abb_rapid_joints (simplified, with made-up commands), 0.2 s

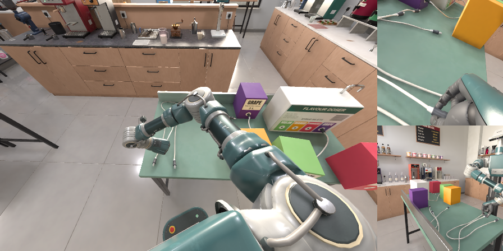R joints 77 9 -114 81 -103 100 20, 485 -39 49, 24 -7 -97, -45 -89 -5, 2, tips 15 35 124, 16 59 125, 7 45 63, -10 43 56, -22 42 51. Torso joints 833. Base. Camera 123 -32 686, 56 -24 -80, -40 -92 0
MoveAbsJ [76.8,8.6,-113.5,81.0,-103.3,99.6,20.3], v10, fine, tool0;
g_MoveTo 2.0;
Set_thumb [15.2,35.0,124.1];
Set_index [15.6,59.5,125.3];
Set_middle [6.7,44.6,62.7];
Set_ring [-9.8,43.0,55.6];
Set_little [-22.1,41.8,50.6];
Set_torso [832.8];
Set_base [0.0,0.0,0.0];

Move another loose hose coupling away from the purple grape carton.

MoveAbsJ [76.4,9.1,-114.1,82.0,-104.3,98.8,20.2], v40, fine, tool0;
g_MoveTo 0.0;
Set_thumb [16.1,43.2,122.0];
Set_index [16.6,51.3,122.4];
Set_middle [6.7,45.6,62.7];
Set_ring [-9.9,42.5,55.8];
Set_little [-21.6,41.5,51.0];
Set_base [0.1,0.0,0.0];
